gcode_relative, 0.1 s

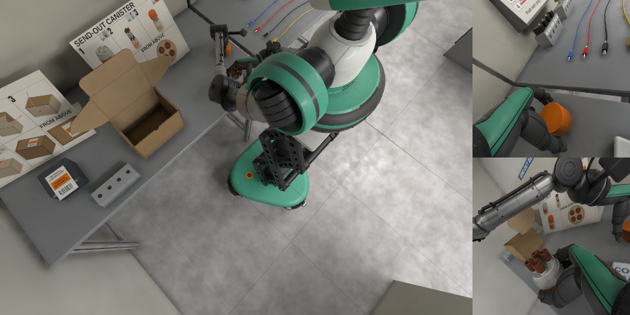R 328 34 941, -30 89 -34, 95 32 1, 52, tips 16 11 124, 21 77 125, 4 79 125, -13 79 122, -28 73 108. L 534 -99 892, 0 -1 -100, -71 70 0, 82, tips 15 2 125, 24 -95 126, 6 -94 125, -10 -40 66, -21 -39 60. Base. Camera -124 526 1846, 21 -25 -94, -72 -69 2

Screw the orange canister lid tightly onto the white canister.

T1 G91 G1 X0.0 Y0.0 Z0.0 A0.0 B0.0 C0.0 S36.8
T2 G91 G1 X0.0 Y0.0 Z0.0 A0.0 B0.0 C0.0 S61.7
T2 M100 (thumb) 0.1 -2.6 0.1
T2 M100 (index) 0.0 2.8 0.1
T2 M100 (middle) 0.0 3.4 0.0
